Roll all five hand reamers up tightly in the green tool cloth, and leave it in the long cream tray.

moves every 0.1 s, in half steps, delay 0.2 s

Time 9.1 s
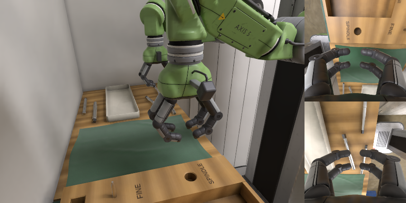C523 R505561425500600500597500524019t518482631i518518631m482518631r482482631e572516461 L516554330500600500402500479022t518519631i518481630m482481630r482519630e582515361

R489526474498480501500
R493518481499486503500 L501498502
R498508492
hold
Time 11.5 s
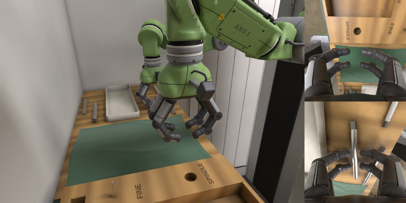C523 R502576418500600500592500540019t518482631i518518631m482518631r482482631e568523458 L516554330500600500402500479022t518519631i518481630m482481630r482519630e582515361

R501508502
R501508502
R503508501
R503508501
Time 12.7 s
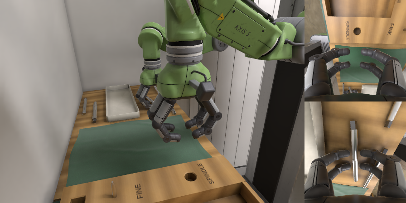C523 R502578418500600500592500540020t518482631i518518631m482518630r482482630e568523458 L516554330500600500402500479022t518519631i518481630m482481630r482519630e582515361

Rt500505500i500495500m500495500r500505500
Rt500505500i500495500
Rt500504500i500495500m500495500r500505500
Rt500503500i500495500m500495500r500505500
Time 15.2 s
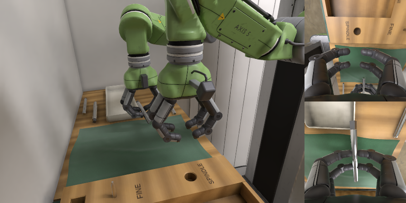C523 R493566375501600501596499527008t518487630i518511630m482511630r482488630e548511431 L516554330500600500402500479022t518519631i518481630m482481630r482519630e582515361

R488516440497508502500
R493528465
R497534483
R500538496
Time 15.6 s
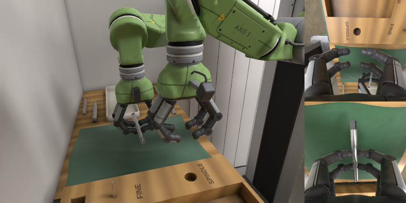C523 R490569359501600501598499521008t518487630i518511630m482511630r482488630e542502418 L516554330500600500402500479022t518519631i518481630m482481630r482519630e583515361

R500534500
R502520503
hold
hold
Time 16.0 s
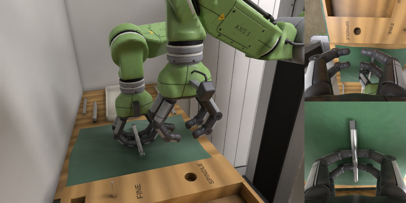C523 R490577358501600500598499521008t518487630i518511630m482511630r482488630e540502415 L516554330500600500402500479022t518519631i518481630m482481630r482519630e583515361

hold
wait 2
R500496504
hold
hold
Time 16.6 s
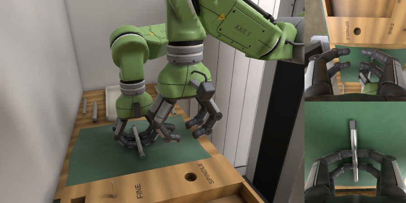C523 R490577358500600500598500521008t518487630i518511630m482511630r482488630e540503415 L516554330500600500402500479022t518519631i518481630m482481630r482519630e582515361

hold
Rt500502499i500497499m500497499r500504499
Rt500499500i500499500m500499500r500501500
Ri500501500m500501500r500499500
Rt500498500i500502500m500501500r500498500
Rt500498499i500502499m500502499r500498499
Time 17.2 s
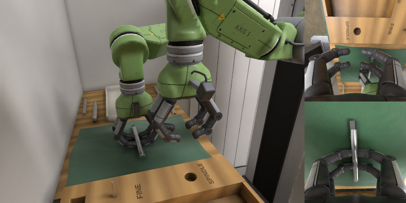C523 R490577358500600500598500521009t518486630i518511630m482512630r482487630e540503416 L516554330500600500402500479022t518519631i518481630m482481630r482519630e582515361

Ri500502499m500502499r500498499
Rt500499500
Ri500503501m500503501
R502486503r500499501
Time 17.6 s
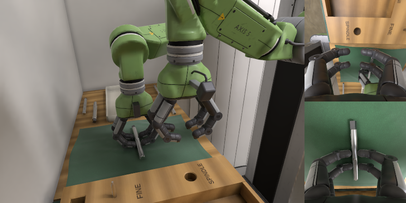C523 R490577358500600500598500521013t518484629i518513630m482514630r482485630e540503416 L516554330500600500402500479022t518519631i518481630m482481630r482519630e582515361

R502464503
R500450516r500499501
R497450543i500501500
R494464573t500499501
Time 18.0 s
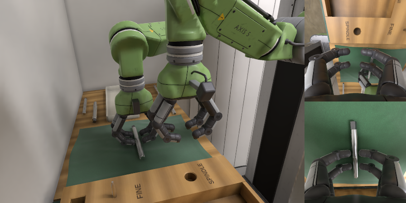C523 R490574358500600499598500521016t518484630i518516630m482516630r482484630e541502416 L516554330500600501402500479022t518519631i518481630m482481630r482519630e582515361

R491482596
R489494608
R489498613
R489500613
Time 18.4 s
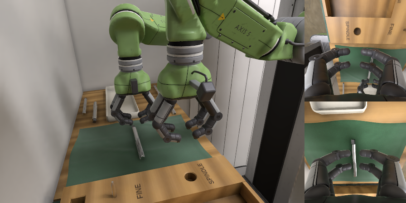C523 R488566368500600499598500521018t518483630i518517630m482516630r482483631e543508426 L516554330500600501402500479022t518519631i518481630m482481630r482519630e582515361

R489500613
R488500611
R488500611
R488500611
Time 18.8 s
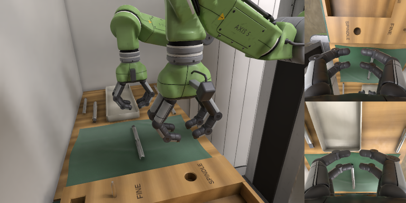C523 R485566394500600498598500521018t518483631i518517630m482517630r482483631e547514440 L516554330500600501402500479022t518519631i518481630m482481630r482519630e582515361

R489500613
R490502606
R492504593
R493516567503500501500e508496525 Le497502499
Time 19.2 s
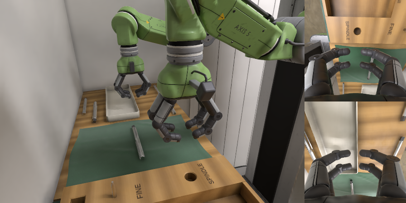C523 R483565417500600499598500521018t518483631i518517630m482517630r482483631e551517451 L516554330500600501402500479022t518519631i518481630m482481630r482519630e582515361

R496532537
R505540513
R516538507
R527524507
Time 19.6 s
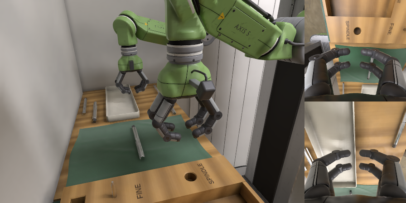C523 R481569431500600499598500521018t518483631i518517630m482517630r482483631e553517457 L516554330500600500402500479022t518519631i518481630m482481630r482519630e582515361

R540510509
R547498509
R547492509
R529476506
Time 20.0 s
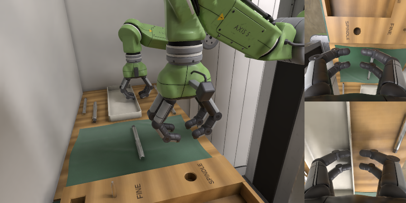C523 R486575433500600500598500521018t518483631i518517630m482517630r482483631e558521459 L516554330500600500402500479022t518519631i518481630m482481630r482519630e582515361

R502452499
R468450481500500500500
R437470463499500503500
R416488452499498505500
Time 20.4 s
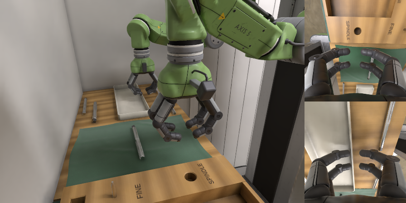C523 R492569434499600500598501521018t518483631i518517630m482517630r482483631e563520460 L516554330500600500402500479022t518519631i518481630m482481630r482519630e582515361

R410494449499498505500
R409498447498498508500
R409498447
R410496446496500509500
